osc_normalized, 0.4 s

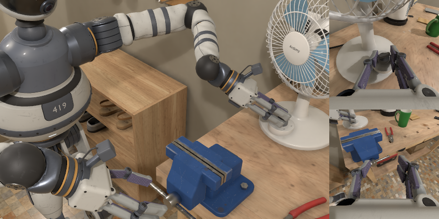R 544 -67 1014, 39 73 -57, 89 -47 0, 70. L 530 413 945, 80 40 -44, 50 -86 11, 31. Camera 879 -339 1532, -59 55 -60, 68 73 0

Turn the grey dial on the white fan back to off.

[0.000, 0.000, 0.000, 0.000, 0.000, 0.000, -0.16, 0.004, -0.011, 0.001, -0.033, 0.039, 0.479, 0.59]
